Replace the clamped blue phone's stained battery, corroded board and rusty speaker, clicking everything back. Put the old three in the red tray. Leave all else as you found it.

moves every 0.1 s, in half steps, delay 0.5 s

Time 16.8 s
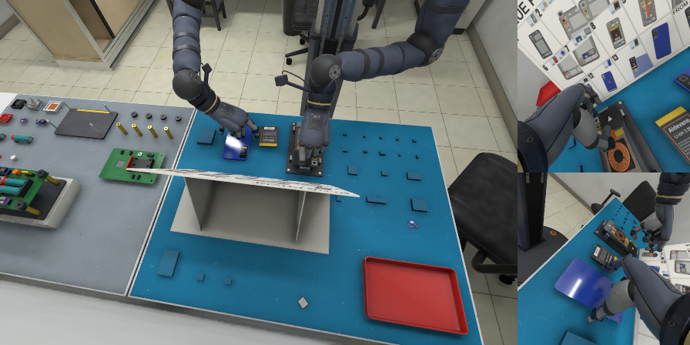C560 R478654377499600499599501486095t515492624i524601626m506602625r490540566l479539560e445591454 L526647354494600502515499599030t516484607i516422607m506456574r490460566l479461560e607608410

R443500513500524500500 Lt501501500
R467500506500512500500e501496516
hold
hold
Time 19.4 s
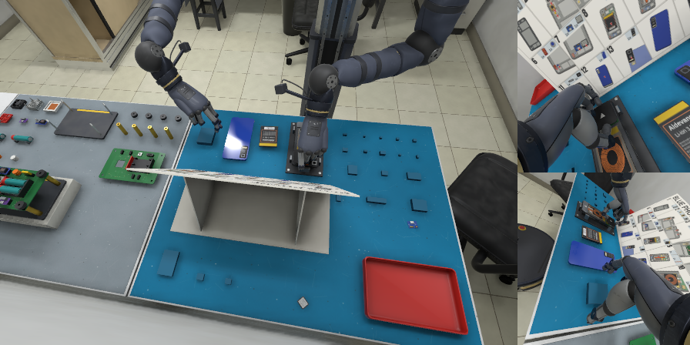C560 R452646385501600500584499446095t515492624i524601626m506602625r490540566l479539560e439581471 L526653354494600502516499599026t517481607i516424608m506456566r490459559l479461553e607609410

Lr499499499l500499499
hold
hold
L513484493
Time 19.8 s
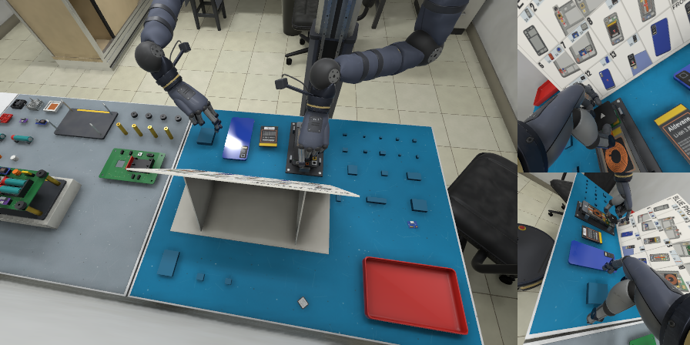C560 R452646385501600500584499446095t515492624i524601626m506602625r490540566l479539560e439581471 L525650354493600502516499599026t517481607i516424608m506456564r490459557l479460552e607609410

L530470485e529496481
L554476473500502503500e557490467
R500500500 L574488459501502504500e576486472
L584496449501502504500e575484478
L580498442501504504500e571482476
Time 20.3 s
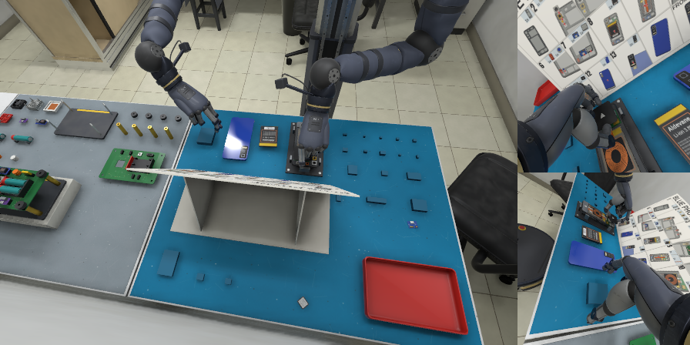C560 R452646385501600500584499446095t515492624i524601626m506602625r490540566l479539560e439581471 L526649354494600502516499599026t517481607i516424608m506455563r490458556l478458551e607609410

L568500432e557478467
L557500421500502503500e540478458
L543502409501502504500e525480451
L532506406501502504500e510482446
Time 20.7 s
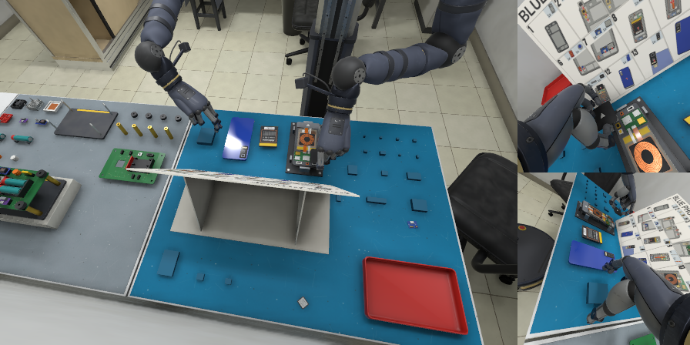C560 R451646385501600500584499446095t515492624i524601626m506602625r490540566l479539560e439580471 L538645346491600502516499599026t517481607i516424608m506455563r490458556l478458551e618607405

L522524413500502503500
L517546425500502503500
L509560452
L505566479
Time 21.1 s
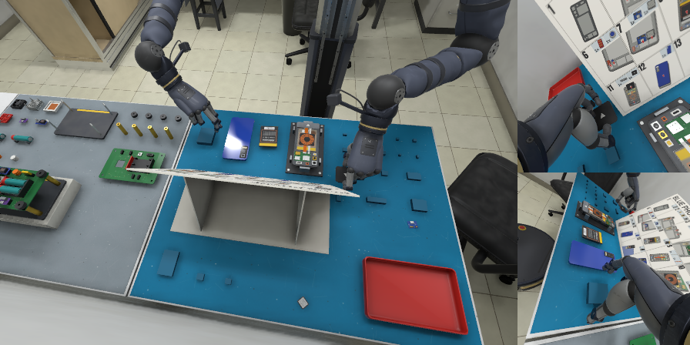C560 R451646385501600500584499446095t515492624i524601626m506602625r490540566l479539560e439580471 L551645333490599503519499598026t517481607i516424608m506455563r490458556l478458551e630602398

L500554497499500501500
L500534503
L500516503
hold
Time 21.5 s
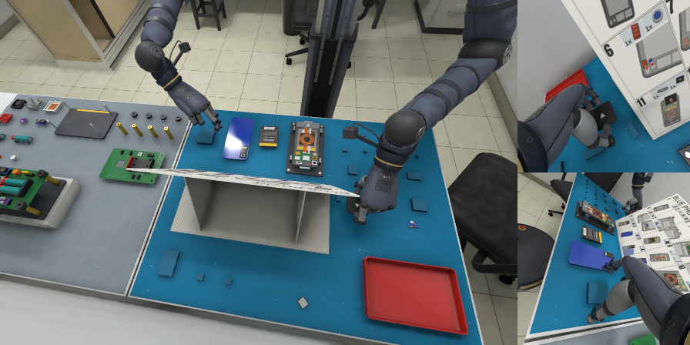C560 R451646385501600500584499446095t515492624i524601626m506602625r490540566l479539560e439580471 L556650314487599504520498598026t517481607i516424608m506455563r490458556l478458551e630599388

hold
Lt500505502i499495504m500501512r500502510l501503509
hold
hold
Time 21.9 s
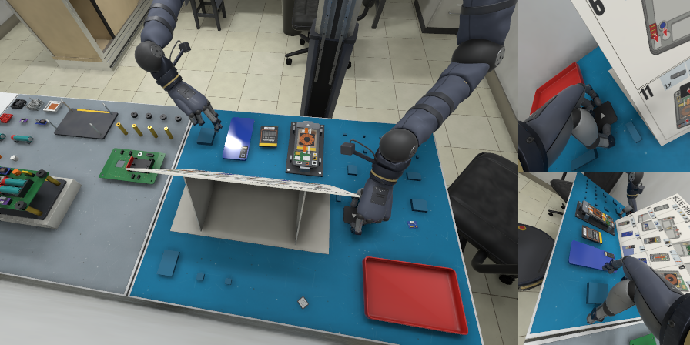C560 R451646385501600500584499446095t515492624i524601626m506602625r490540566l479539560e439580471 L557661311486599504520499598026t517481607i516424608m506455563r490458556l478458551e627600388

L500502500r500500502l500500502
Li500497501r500500501
L500500500i499497501
hold
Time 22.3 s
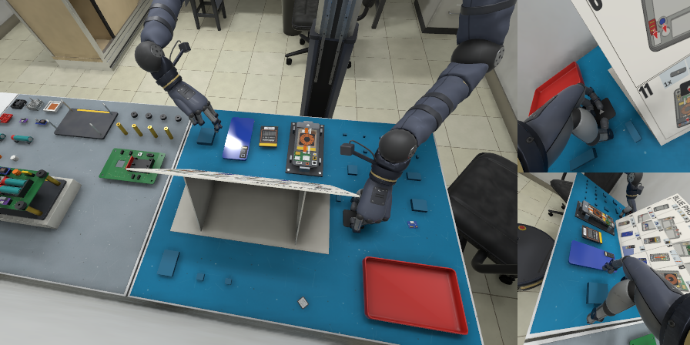C560 R451646385501600500584499446095t515492624i524601626m506602625r490540566l479539560e439580471 L557662311486599504520499598012t517472605i518434606m506457568r490459561l479460555e627600388

Li499498501
hold
hold
hold
hold
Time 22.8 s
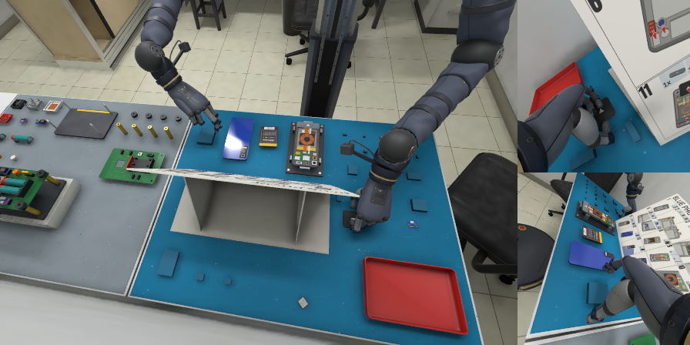C560 R451646385501600500584499446095t515492624i524601626m506602625r490540566l479539560e439580471 L557662311486599503520499598018t517477607i517431607m506456574r490460566l478461559e627600388

hold
L501498499
L501492499
L500486500
L499482501i500501500
L499486501
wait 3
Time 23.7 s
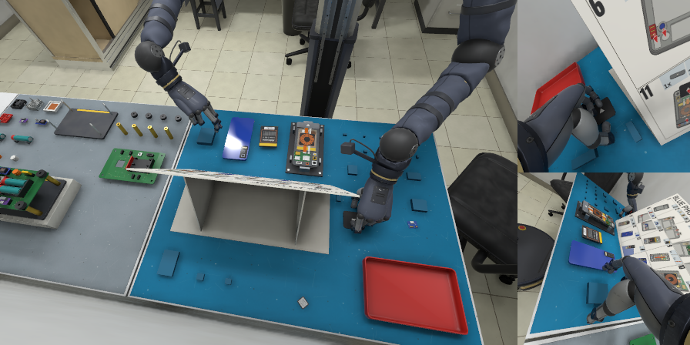C560 R451646385501600500584499446095t515492624i524601626m506602625r490540566l479539560e439581471 L557661311486599504520499598020t517477607i517428608m506456575r490460566l478461559e627600388

L500474500t500499500i500501499
L500448506t500493498i501508497m500500498r500500499l500500499
L499434531t500497500i500504500m500501500r501500500l501500500
L499436559499498499500t500494498i501506498m500500499r500500499
L497454583t502485495i503513494m500500497r500500497l501499498
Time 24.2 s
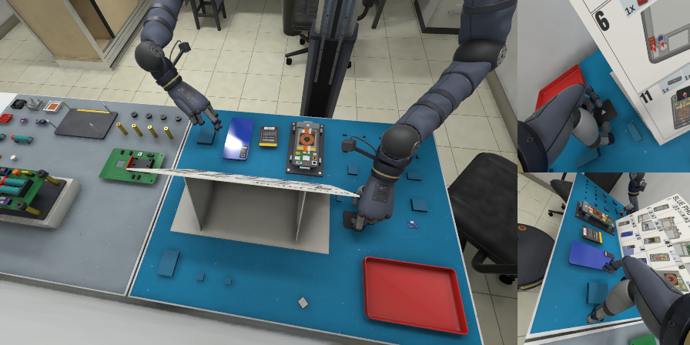C560 R451646385501600500584499446095t515492624i524601626m506602625r490540566l479539560e439580471 L557658311486599504520499598019t517477607i517429608m506456575r490460566l478461559e628600388

L495478599500498497500t500501500i500502500m500499500r500500501l500500501e522508554
L494494606t501494498i501507498m500500499r500500499l500500499e519508560
L491500606500498497500t499508503i498492504m500500502r500500502l500500502e510508565
L481502604499498496500m500500502
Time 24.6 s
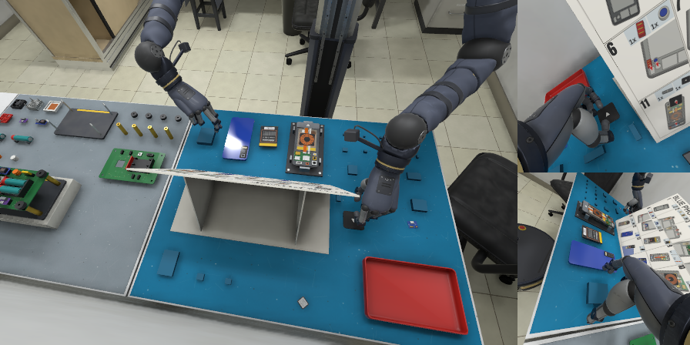C560 R451646385501600500584499446095t515492624i524601626m506602625r490540566l479539560e439580471 L557649314486599504520499598012t517473606i518434607m506456573r490460565l478461559e630599389

L471502603l500500501
L461502598500498497500
L451500594
L442500589500500497500e452514549
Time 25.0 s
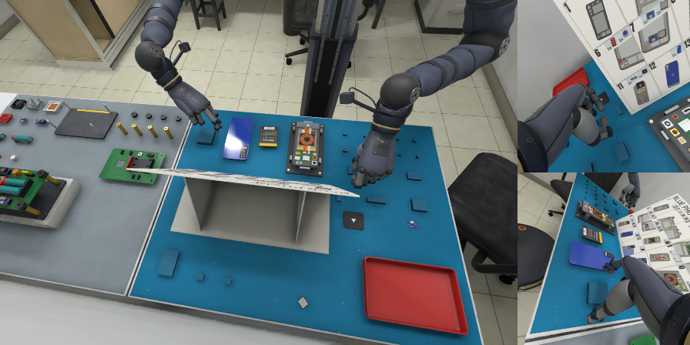C560 R451646385501600500584499446095t515492624i524601626m506602625r490540566l479539560e439581471 L556642334487599502519500598004t518468604i519440605m506456573r490460565l479461559e635601400

L437504585500498494500e445512544
L436512584e444510546
L439522578
L455542557499500499500
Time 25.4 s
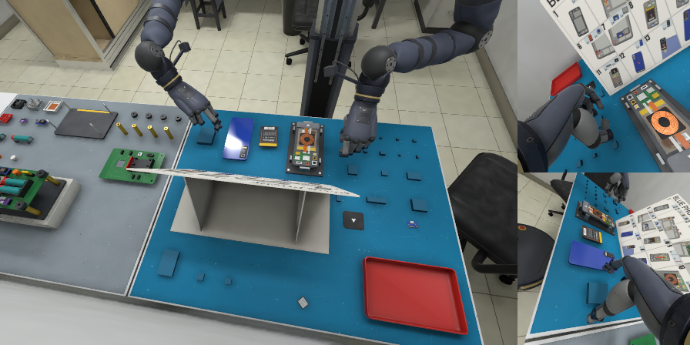C560 R451646385501600500584499446095t515492624i524601626m506602625r490540566l479539560e439580471 L551643357490599501517501598011t517472606i518434607m506456574r490460566l479461560e633604415

L474556533
L490550515
L498532504
L501516499
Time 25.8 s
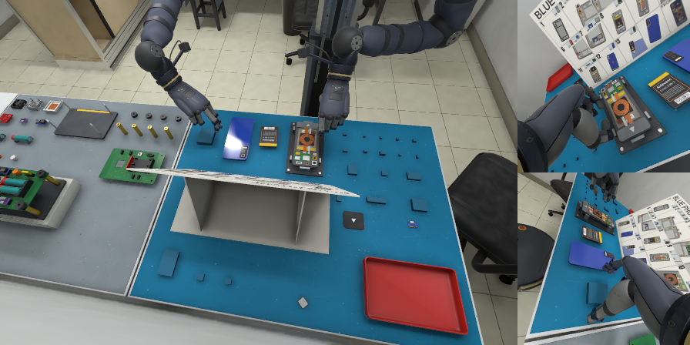C560 R451646385501600500584499446095t515492624i524601626m506602625r490540566l479539560e439580471 L538644376492600501516500599012t517472606i518434607m506456574r490460566l479461560e622606426

hold
hold
hold
Lt500496500i500503501
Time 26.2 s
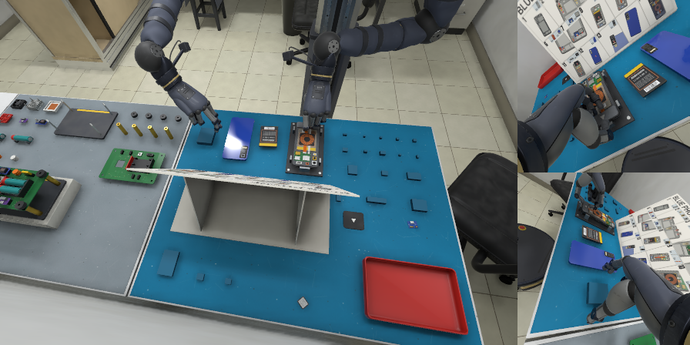C560 R451646385501600500584499446095t515492624i524601626m506602625r490540566l479539560e439581471 L531654385493600500516501599012t517472606i518434607m506456574r490460566l479461560e617606431

Lt500495500i500504501
Li500504501
Lt501499500i500499500
Lt501497498i501504498m500500499r500500499l500500499
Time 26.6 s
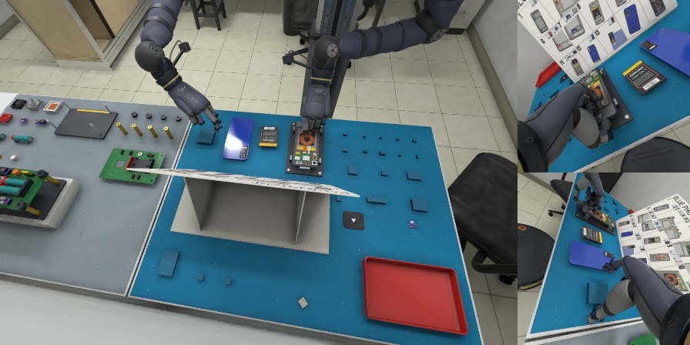C560 R451646385501600500584499446095t515492624i524601626m506602625r490540566l479539560e439581471 L531656385493600500516501599011t517472606i518435607m506456574r490460566l479461560e617606431

Lt501493496i501509496m500500497r500500497l501500497
Lt501490495i502513494
L500498503m500500497r500500497
L500494503t501488495m500500497r500500497l501500497
L500490503m500500497
L500484503m500500497r500500497
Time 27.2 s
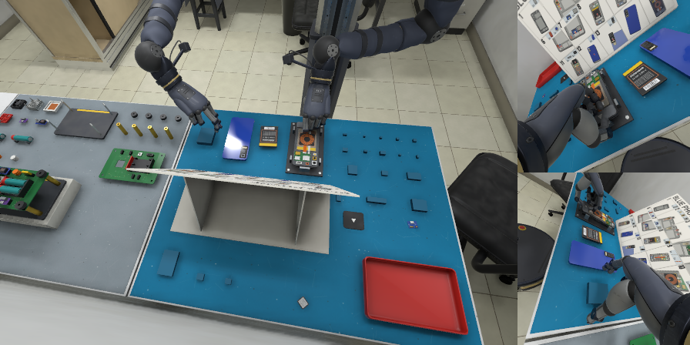C560 R451646385501600500584499446095t515492624i524601626m506602625r490540566l479539560e439581471 L531655384493600500516501599008t517469606i518436607m506456574r490460566l479461560e617606431

L501480501t501490495i502511495m500500497r500500497l500500498
L500480500t501494497i502507497m500500497l500500498e499500496
L499480499t500495497i501506497m500500497r500499497l500500498e499500496
L501484499m500500497l500499498e499500499
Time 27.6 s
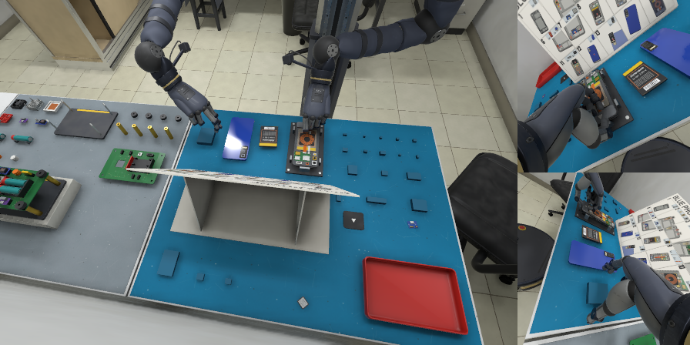C560 R451646385501600500584499446095t515492624i524601626m506602625r490540566l479539560e439581471 L531655384493600500516501599008t517469606i518436608m506456570r490460562l479461556e617606431

hold
L500498500m500499498r499499499
hold
Lr499498499l500499500
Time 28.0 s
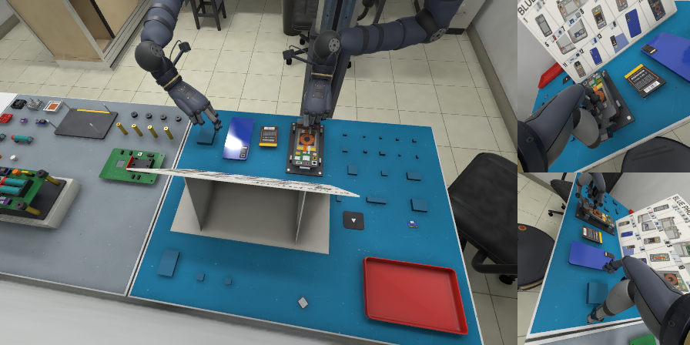C560 R451646385501600500584499446095t515492624i524601626m506602625r490540566l479539560e439580471 L531651385493600500516501599008t518469607i518437608m506456567r490460559l479461553e617606431

hold
hold
L517482500
L537466501
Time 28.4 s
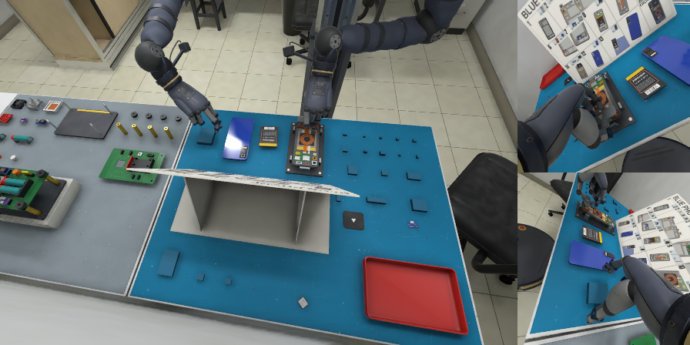C560 R451646385501600500584499446095t515492624i524601626m506602625r490540566l479539560e439581471 L531649385493600500516501599008t517470607i518437608m506456564r490459557l479460552e617606431

L569474500
L596492499e596474499
L609500498501500501500t500493497i501507497
L612500498t500495498i501506498l500499499
L612500498500502500500
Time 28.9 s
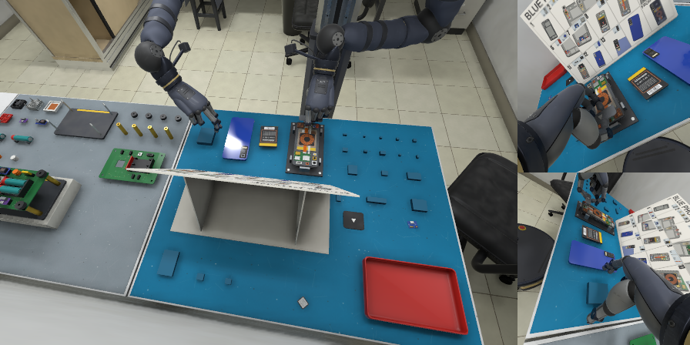C560 R451646385501600500584499446095t515492624i524601626m506602625r490540566l479539560e439580471 L534647385493600500516501599008t517470607i518437608m506455563r490457556l478459551e618606431

L609504498t500494497i501506497e612426484
L603516498e599424479
L592532498503500500500
L558558500
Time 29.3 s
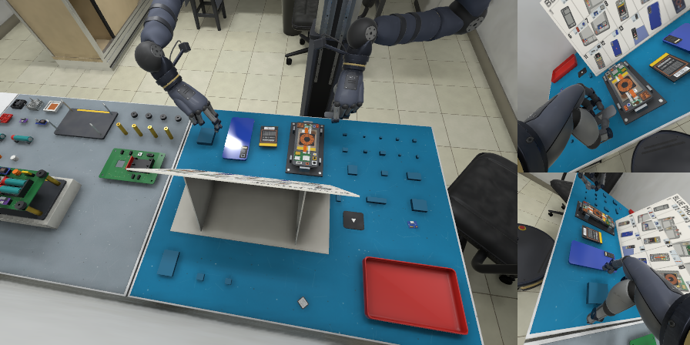C560 R451646385501600500584499446095t515492624i524601626m506602625r490540566l479539560e439581471 L554644384492600501516500599008t517470607i518437608m506455563r490457556l478459551e637601432

L521576499
L501564501
L499540501t500493497i501507497
L500520500t500494497i501505497
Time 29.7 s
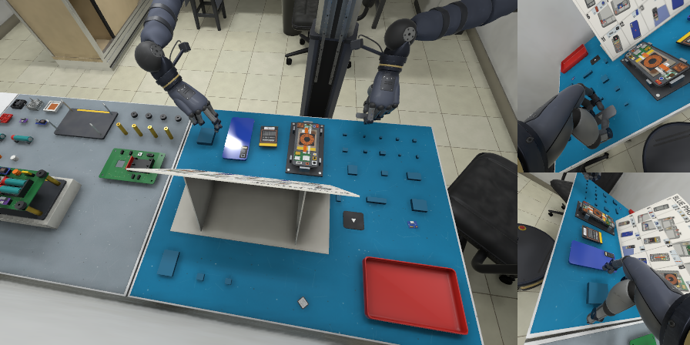C560 R451646385501600500584499446095t515492624i524601626m506602625r490540566l479539560e439580471 L578647383492600501517500599008t517470607i518437608m506455563r490457556l478458550e661585429

hold
hold
hold
Li501506498
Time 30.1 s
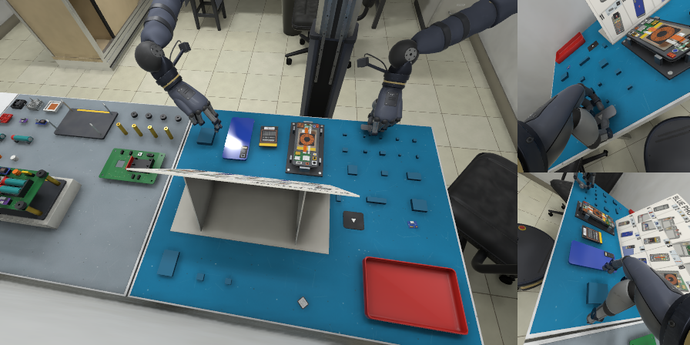C560 R451646385501600500584499446095t515492624i524601626m506602625r490540566l479539560e439581471 L583659383492600502517499599008t517470607i518437608m506455563r490457556l478458550e664582429

hold
Lt501496498i501504498
Lt500499499i500501499
Lt500501500i500499500
Lt500502500i500498500
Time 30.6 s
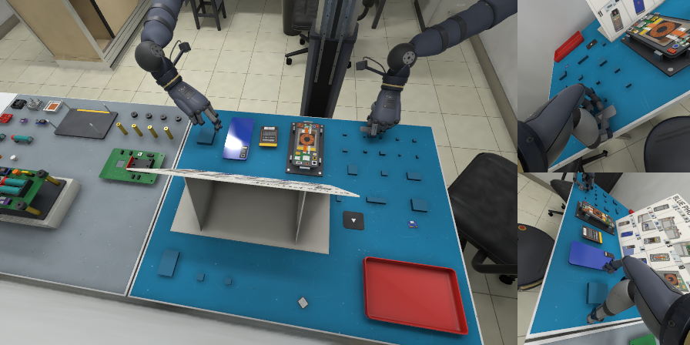C560 R451646385501600500584499446095t515492624i524601626m506602625r490540566l479539560e439581471 L583662383492600502517499599008t517469606i518437608m506455563r490457556l478458550e663583429

Lt500503500i500497500
Lm500501504r500501502l500501501
Lm500502507r500502506l501502505
L500496500m500502508r500501505l500502504
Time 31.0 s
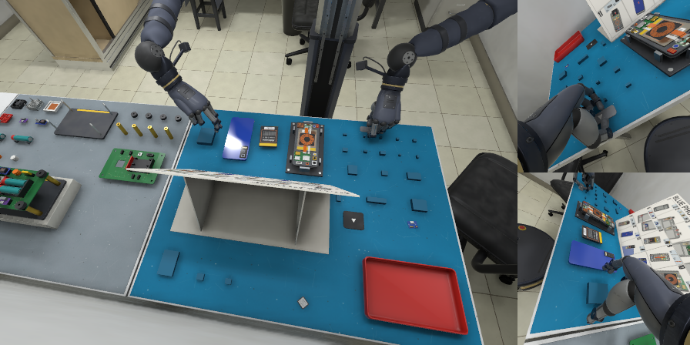C560 R451646385501600500584499446095t515492624i524601626m506602625r490540566l479539560e439581471 L583662383492600502517499599009t517469606i518437608m506455563r490457556l478458550e663583429

L500492500m500500506r500501503l501502506
L500484500m500499504r500500502l500500503
L500480500m500499503r500500502l500499503
L500486500r500500502l501500502
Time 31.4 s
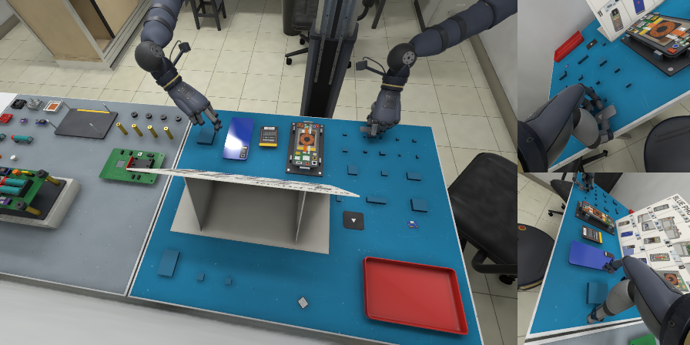C560 R451646385501600500584499446095t515492624i524601626m506602625r490540566l479539560e439581471 L583662383492600502517499599012t517472606i518434607m506455564r490457556l478458551e663583429

Lr500500502l501500501e504498493
Lr500500502
Lr500500502l500501501
L500496500t499505500i499496500
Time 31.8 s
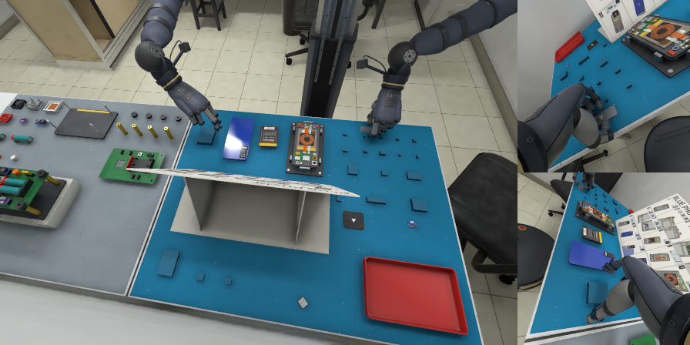C560 R451646385501600500584499446095t515492624i524601626m506602625r490540566l479539560e439581471 L583660383492600502517499599012t517472606i518433607m506457572r490459561l478461557e663583429

L500476500t498511501i498489500
L500452500500502500500r500501501
L493444498500514500500
L485450495500526500500t500502500
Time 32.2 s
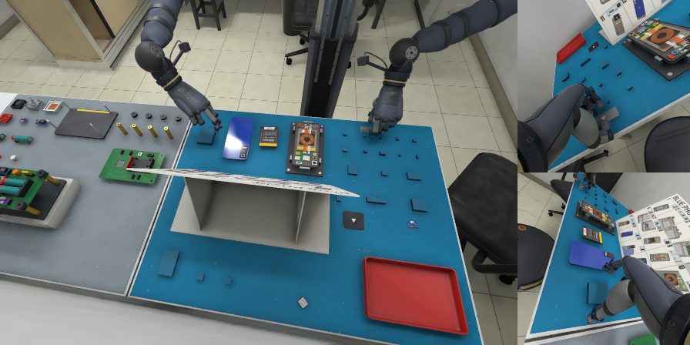C560 R451646385501600500584499446095t515492624i524601626m506602625r490540566l479539560e439581471 L583658383492600502517499599013t517472606i518433607m506456574r490459564l479460558e664582428

L473464492500532500500
L465478489500534500500
L458490488501536501500
L455496488501538501500
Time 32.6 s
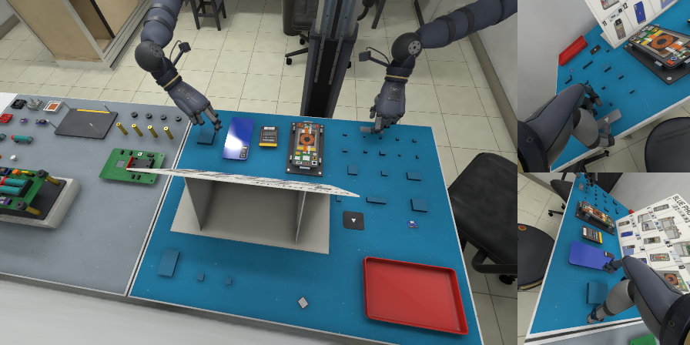C560 R451646385501600500584499446095t515492624i524601626m506602625r490540566l479539560e439581471 L583655383492600502517500599023t516480607i516427608m506456574r490459565l478461559e666580427

L454500486500538500500
L454500486500536500500e483514442
L455500488501536501500
L456500486503536500500
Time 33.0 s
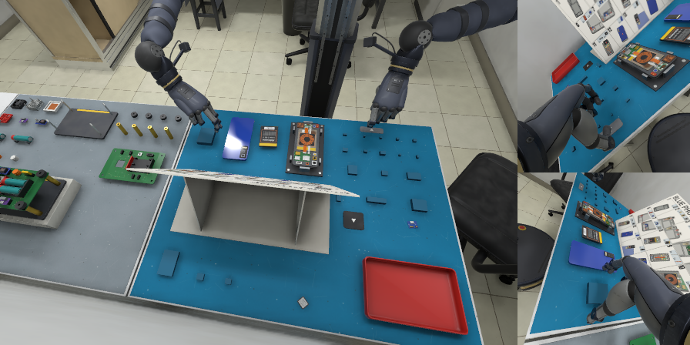C560 R451646385501600500584499446095t515492624i524601626m506602625r490540566l479539560e439581471 L577645382493600503539500592029t516483607i516422608m506456574r490460566l478461560e668579419

L456500486503536500500
L455498488501536501500
L455498488501536501500
L454500486501536501500
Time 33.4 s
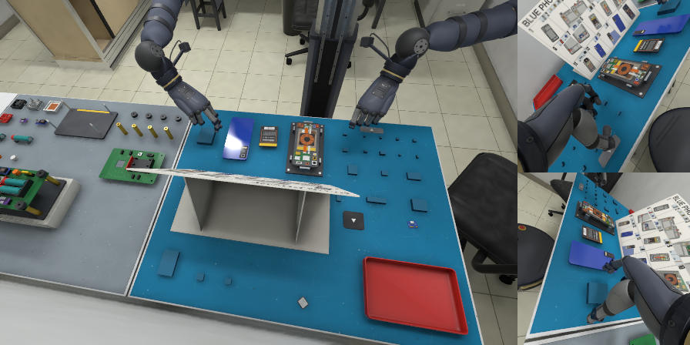C560 R451646385501600500584499446095t515492624i524601626m506602625r490540566l479539560e439580471 L567644379494600505563499577029t516483607i516422608m506456574r490460566l478461560e664582408

L454500486501536501500
L455500488500536500500
L455500488500536500500
L455500488503536500500
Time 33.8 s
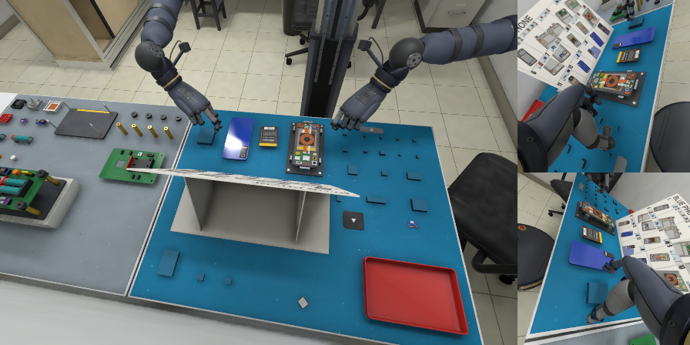C560 R451646385501600500584499446095t515492624i524601626m506602625r490540566l479539560e439580471 L557644377496600508582499557029t516483607i516422608m506456574r490460566l478461560e659585396

L455500488503536500500
L455502488500536500500
L459510489500536500500
L463522491501534501500
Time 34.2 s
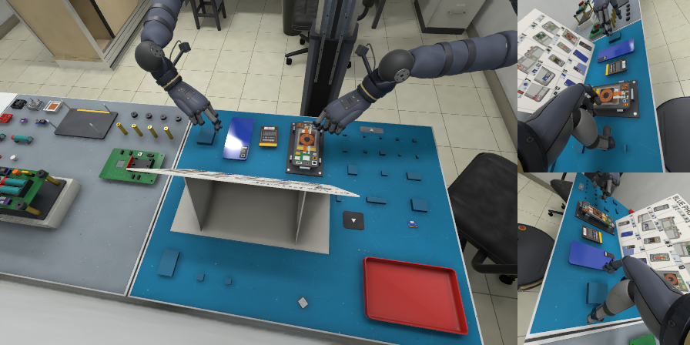C560 R451646385501600500584499446095t515492624i524601626m506602625r490540566l479539560e439580471 L547644374498600509595499532029t516483607i516422608m506456574r490460566l478461560e650586383

L476536492501526501500
L489546497500516500500
L496540498
L500528500500502500500
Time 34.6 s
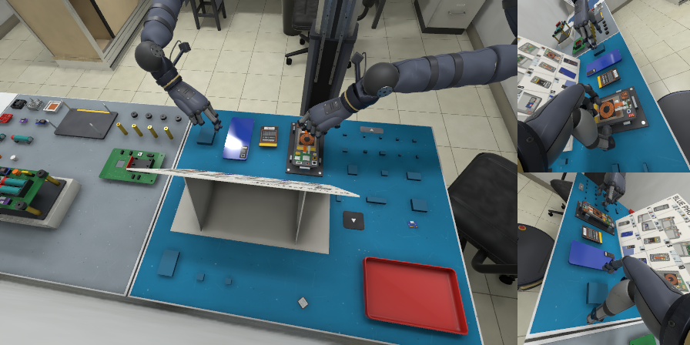C560 R451646385501600500584499446095t515492624i524601626m506602625r490540566l479539560e439580471 L537645371501600509600498505029t516483607i516422608m506456574r490460566l478461560e639585370

hold
L501506501
hold
hold
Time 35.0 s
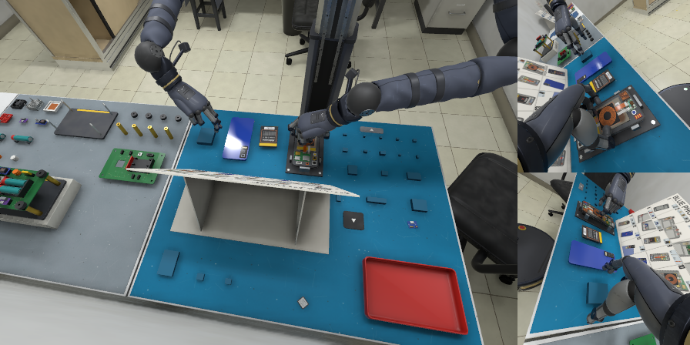C560 R451646385501600500584499446095t515492624i524601626m506602625r490540566l479539560e439580471 L532651370503599510599498486029t516483607i516422608m506456574r490460566l478461560e630585365

Lt501494500i501505501
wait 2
Lt500501500i500505501
L504506502t500499499i500502499
Lt500495498i500506498m500500498r500499498l501499498
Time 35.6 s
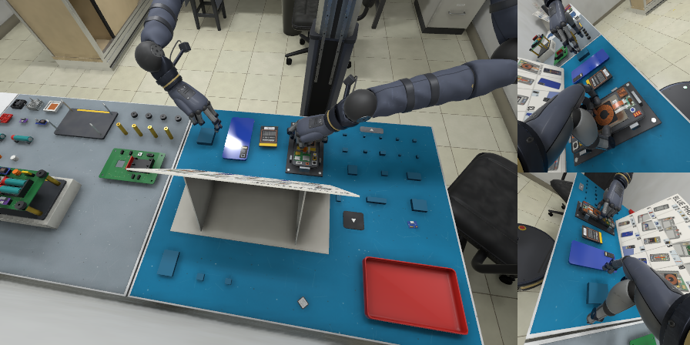C560 R451646385501600500584499446095t515492624i524601626m506602625r490540566l479539560e439580471 L531655370503600509599498484029t516483607i516423607m506456574r490460566l478461560e629586365

Lt500490498i501508497m500500497r500500497
Li501509498m500500497l501499497
L503502500t501490498m500500497r500500497
L503496500m500500497r500500497l501500498
L503492500i502510497m500500497l500500498
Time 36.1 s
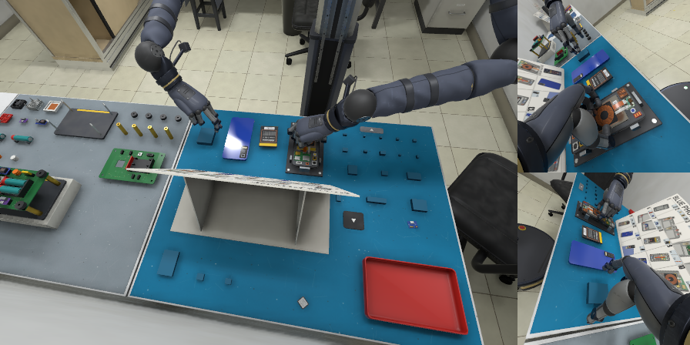C560 R451646385501600500584499446095t515492624i524601626m506602625r490540566l479539560e439581471 L531655370503600509599499484025t516482607i516427608m506456574r490460566l478461560e629586365

L503490500t501492497m500500497r500500497l500500498
L501486501m500500497l500500498
L500480500m500500497r500499497l500499498
L500478500t500491498i501509497m500500497r500499497l500499498
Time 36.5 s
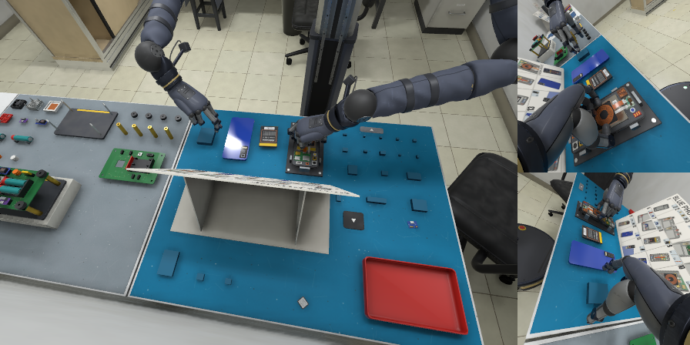C560 R451646385501600500584499446095t515492624i524601626m506602625r490540566l479539560e439580471 L531655370503599510599498484024t516480607i516426607m506456570r490460562l479460556e629586365

L500482500l500499498
L500488500
L500494500m500499499r500499499l500499499
hold
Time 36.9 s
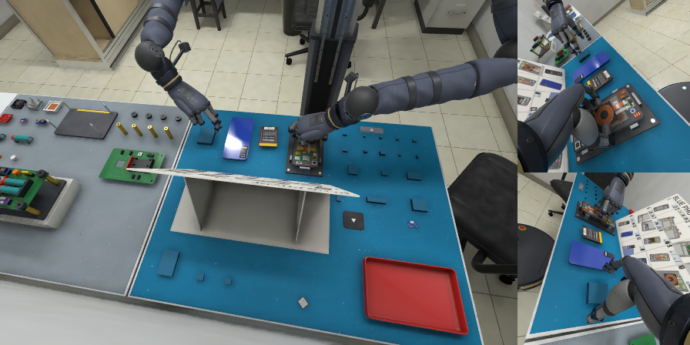C560 R451646385501600500584499446095t515492624i524601626m506602625r490540566l479539560e439580471 L532653370503599509599498484023t517480607i517427607m506456566r490460559l479460554e630585365

hold
Lr500498499
hold
hold
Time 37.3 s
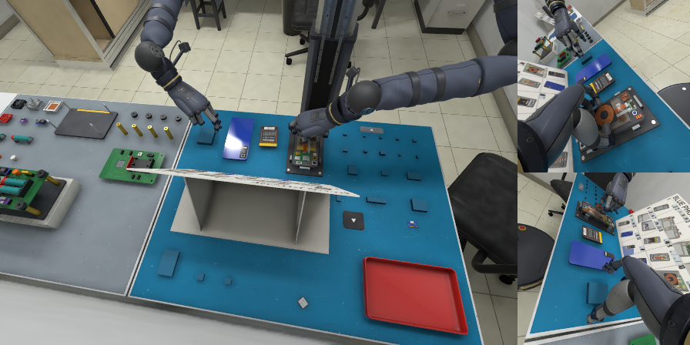C560 R451646385501600500584499446095t515492624i524601626m506602625r490540566l479539560e439580471 L531649370503600509599498484024t517480607i517427607m506456564r490459557l478459552e631584364

hold
L513484490
L530470477501500501500
L556478457
L578492442
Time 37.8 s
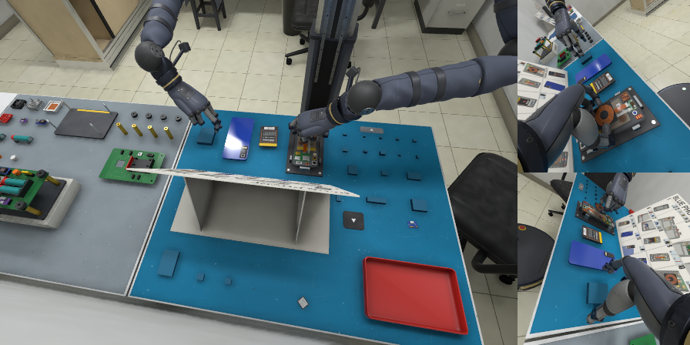C560 R451646385501600500584499446095t515492624i524601626m506602625r490540566l479539560e439580471 L532649370503599509599498484024t517480607i517427607m506455563r490457556l478458551e631584364

L588498435501502501500
L588502435
L583510437e545464504
L578522442e531476506
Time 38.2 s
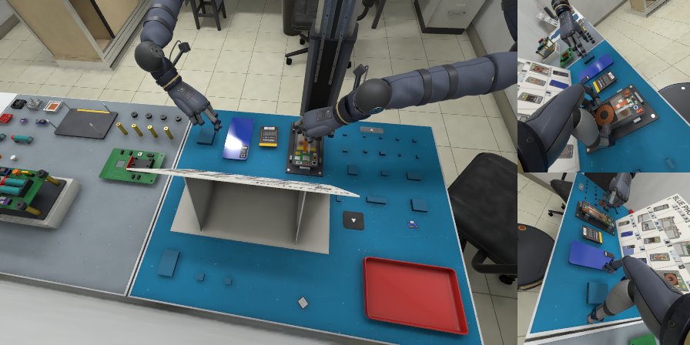C560 R451646385501600500584499446095t515492624i524601626m506602625r490540566l479539560e439580471 L534646368503599510599499484024t517480607i517427607m506455563r490457556l478458551e634582363

L552550461e507502510
L523572483e484526510
L506564497e479528507
L500540500500500500500e484518504
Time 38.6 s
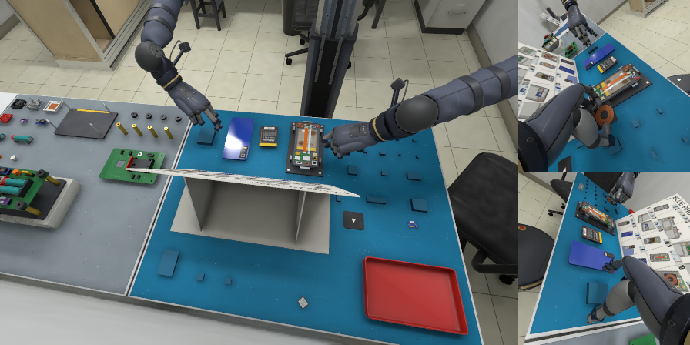C560 R452646385501600500584499446095t515492624i524601626m506602625r490540566l479539560e439580471 L554645352502599510599500483024t517480607i517427607m506455563r490457556l478458551e647573363

L499518501
hold
hold
hold
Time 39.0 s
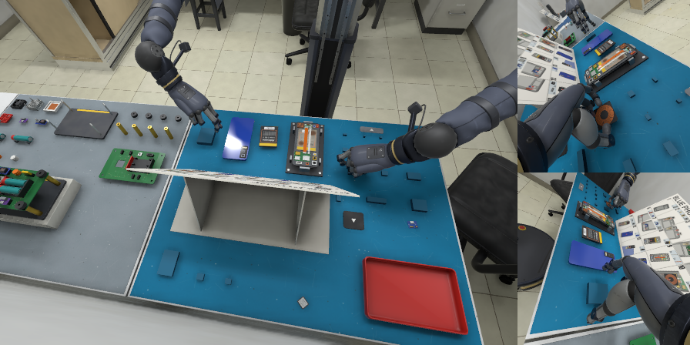C560 R452646385501600500584499446095t515492624i524601626m506602625r490540566l479539560e439580471 L564657345502599511599500483024t517480607i517427607m506455563r490457556l478458551e649573365

hold
Lt500495499i501505499
Lt500499500i500501500
Lt500502500i500498500
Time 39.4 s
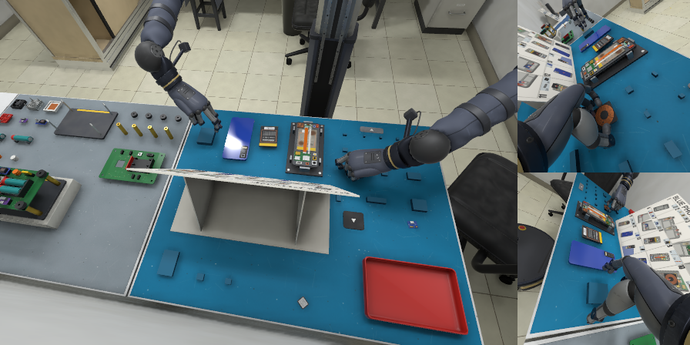C560 R451646385501600500584499446095t515492624i524601626m506602625r490540566l479539560e439580471 L564660345502599511599500483024t517480607i517427607m506455563r490457556l478458551e647575365

Lt500503500i500497500
Lt499504500i499495500
hold
Lt500502500m500501505r500502504l501502502
Lm500502507l500501503
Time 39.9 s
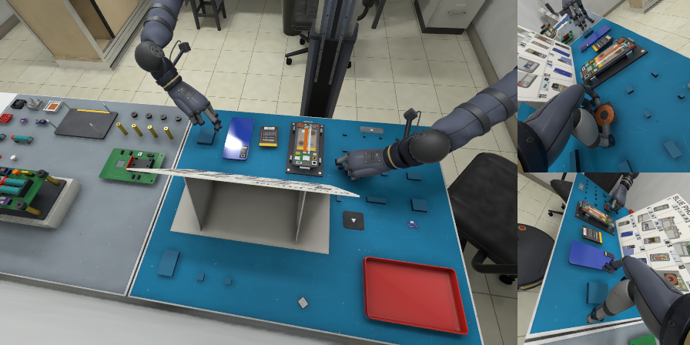C560 R451646385501600500584499446095t515492624i524601626m506602625r490540566l479539560e439580471 L564660345502599511599500483024t516480607i517427607m506455563r490457556l478458551e647575365

L500498500t501500500m500502508r500502507l501502505
L500494500t500499500m500500506r500500504l500501503
L501488499r500500502l500500502
L500482500m500499502r500500502l500500502
